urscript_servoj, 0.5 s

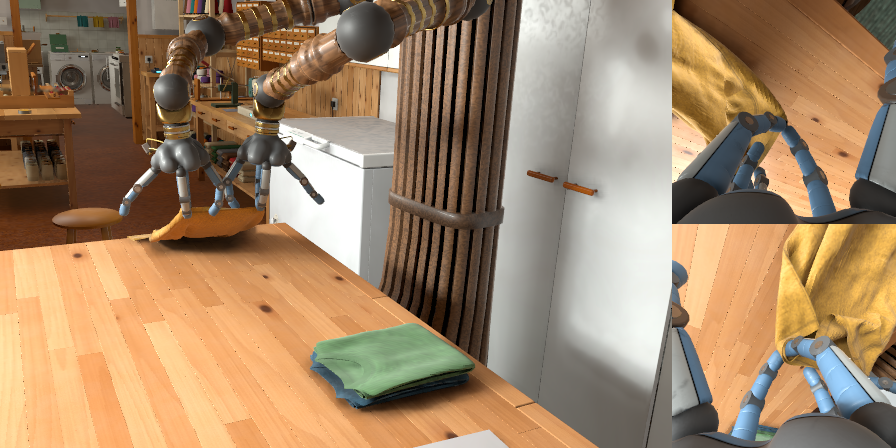R joints 18 75 -102 78 82 -77 -97, 699 3 1002, -9 0 -100, -93 36 9, 182, tips 0 -142 158, 9 1 174, 0 60 179, -10 0 175. L joints 28 81 -117 118 63 -71 77, 515 22 1001, 9 -1 -100, -93 35 -9, 191, tips 0 151 152, 9 -1 175, 0 -60 179, -9 0 174. Torso joints 544. Base. Camera 1242 1494 1440, -52 -80 -28, -84 54 3
servoj([0.3110, 1.3144, -1.7837, 1.3567, 1.4375, -1.3503, -1.6945]) # right
rq_move(17) # right
set_thumb([0.000, -0.142, 0.158]) # right
set_index([0.009, 0.001, 0.174]) # right
set_middle([0.000, 0.060, 0.179]) # right
set_ring([-0.010, 0.000, 0.175]) # right
servoj([0.4890, 1.4072, -2.0384, 2.0579, 1.0911, -1.2450, 1.3469]) # left
rq_move(5) # left
set_thumb([0.000, 0.151, 0.152]) # left
set_index([0.009, -0.001, 0.175]) # left
set_middle([0.000, -0.060, 0.179]) # left
set_ring([-0.009, 0.000, 0.174]) # left
set_torso([0.544])
set_base([0.000, 0.000, 0.0000])

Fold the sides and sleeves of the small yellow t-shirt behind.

servoj([0.2404, 1.2973, -1.7857, 1.2856, 1.4367, -1.3248, -1.6923]) # right
set_index([-0.003, 0.000, 0.167]) # right
set_ring([0.002, 0.000, 0.168]) # right
servoj([0.5453, 1.4091, -2.0828, 2.0643, 1.0633, -1.2095, 1.3168]) # left
rq_move(6) # left
set_index([-0.003, 0.000, 0.167]) # left
set_ring([0.003, 0.000, 0.167]) # left
set_torso([0.543])
set_base([0.000, 0.000, 0.0003])
